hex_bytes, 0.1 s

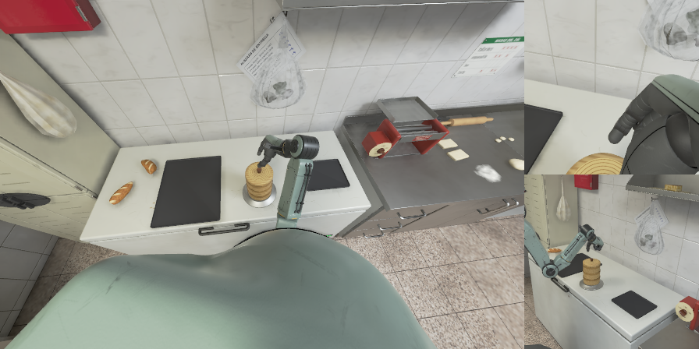R -9 583 480, -50 86 -3, -4 2 100, 30, tips 19 22 149, 19 90 150, 8 53 89, -13 48 79. Base. Head 26 56. Camera 886, 0 83 56, 100 0 0

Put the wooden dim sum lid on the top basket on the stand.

done
